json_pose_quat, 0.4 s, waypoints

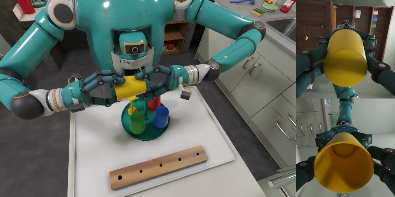R 401 -98 312, 0 100 1, 2 -1 100, 63, tips 0 -43 146, 12 36 147, -12 37 147. L 402 -39 310, 1 -100 0, 0 0 100, 49, tips 0 34 145, 12 -31 147, -12 -32 147. Base. Camera 683 -112 628, -57 20 -80, 28 96 4
{"right": {"position": [0.401, -0.098, 0.312], "rotation": [0.007, -0.004, -0.703, -0.711], "gripper": 0.063, "thumb": [0.000, -0.043, 0.146], "index": [0.012, 0.036, 0.147], "middle": [-0.012, 0.037, 0.147]}, "left": {"position": [0.402, -0.039, 0.310], "rotation": [0.707, 0.707, 0.002, 0.004], "gripper": 0.049, "thumb": [0.000, 0.034, 0.145], "index": [0.012, -0.031, 0.147], "middle": [-0.012, -0.032, 0.147]}, "base": [0.000, 0.000, 0.000]}

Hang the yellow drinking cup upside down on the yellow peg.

{"right": {"position": [0.402, -0.118, 0.313], "gripper": 0.090, "thumb": [0.000, -0.054, 0.146], "index": [0.012, 0.053, 0.147], "middle": [-0.012, 0.053, 0.147]}, "left": {"position": [0.401, -0.028, 0.309], "rotation": [0.698, 0.716, 0.002, 0.005], "gripper": 0.034, "thumb": [0.000, 0.025, 0.144], "index": [0.012, -0.024, 0.146], "middle": [-0.012, -0.024, 0.145]}}
